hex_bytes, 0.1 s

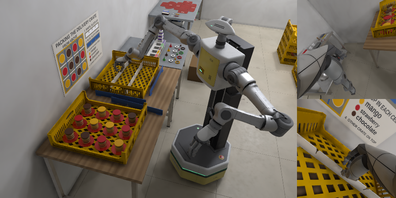R -238 1192 1867, -13 99 3, -97 -13 19, 15, tips 16 34 134, 26 66 135, 6 65 135, -11 44 66. L 290 1001 836, 0 100 0, 84 0 55, 104, tips 9 10 133, 25 -112 135, 6 -113 135, -11 -113 131. Base. Camera 2032, 2 63 78, 100 -2 0

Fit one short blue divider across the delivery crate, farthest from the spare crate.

8BA7967577FD80B7B0DB98008008008008008008008008008008038107FE8057FE800800800000800800800800800800800800800800800800800800800
